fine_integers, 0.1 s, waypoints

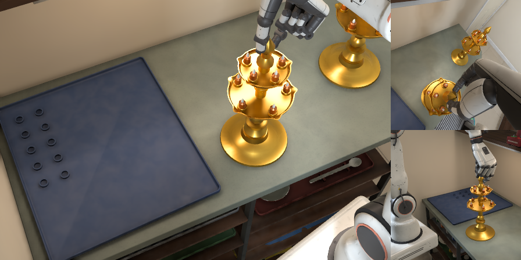R 502 -91 362, -1 34 -94, 10 -94 -34, 13, tips 23 44 176, 22 92 178, 9 64 89, -15 61 79, -31 59 72. Base. Camera -40 506 1182, 46 -34 -82, -60 -80 -1
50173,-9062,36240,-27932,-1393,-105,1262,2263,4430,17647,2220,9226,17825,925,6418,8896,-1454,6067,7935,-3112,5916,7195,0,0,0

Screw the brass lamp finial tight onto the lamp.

50074,-8955,36016,-27506,5121,-986,0,2232,5248,17461,2320,8128,17525,926,6422,8890,-1449,6041,7941,-3028,5876,7239,-4,-16,1
